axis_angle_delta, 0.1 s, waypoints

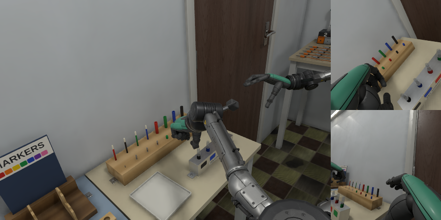R 488 -127 141, 31 79 -53, 69 19 70, 96, tips 15 -12 123, 21 106 124, 4 106 125, -13 107 122, -28 104 102. L 526 253 114, 8 -3 -100, -95 31 -8, 6, tips 17 -32 106, 18 -62 108, 6 -43 74, -10 -40 65, -22 -40 59. Base. Camera 114 709 610, 64 -57 -51, -70 -70 -10

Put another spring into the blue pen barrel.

right position: 0.0 0.0 0.0; rotation: -0.70 0.70 -0.15 0.5; thumb: 0.0 0.0 0.0; index: 0.0 0.0 0.0; ring: 0.0 0.0 0.0
left position: 8.3 7.2 -1.4; rotation: 0.02 -0.06 1.00 20.0; gripper: 0.6; index: 0.0 0.0 0.0; middle: 0.0 0.0 0.0; ring: 0.0 0.0 0.0; little: 0.0 0.1 0.1
base: 0.0 0.0 0.0
